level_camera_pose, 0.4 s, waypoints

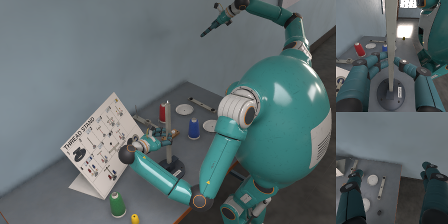R 189 655 1564, -60 70 37, 53 0 85, 126, tips 0 -75 146, 12 74 147, -12 74 147. L -46 853 955, 59 29 75, 78 4 -63, 8, tips 0 11 143, 12 -14 146, -12 -13 146. Base. Camera 1088, -3 61 79, 100 5 0
R547664641440570537553500585126t500500500i500500500m500500500 L488713489559529575578504437008t500500500i500500500m500500500 B500500500

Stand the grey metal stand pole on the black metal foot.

L488714489559529575578503437009t500502500i500498500m500498500
